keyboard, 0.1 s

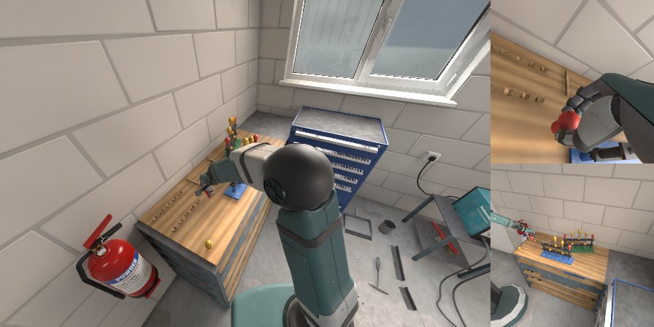R -169 592 488, 0 100 0, -58 0 82, 22, tips 15 26 124, 24 63 125, 6 64 125. Base. Head -3 41. Camera 782, 0 65 76, 100 0 0

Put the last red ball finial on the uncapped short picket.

> d12 r13 w16 e2 x15
